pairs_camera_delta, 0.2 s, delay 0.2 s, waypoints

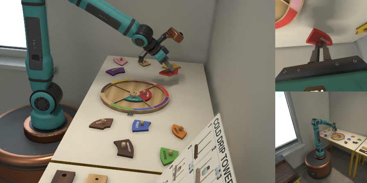R 165 -116 1587, 64 63 45, -20 -42 88, 13. Base. Camera 687, 6 -89 -45

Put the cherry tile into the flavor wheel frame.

position x=-13 y=+8 z=-19 rotation rx=-1.1 ry=+16.5 rz=+7.6 grip=-12 | base forward=+0 left=+0 turn_left=+0.0
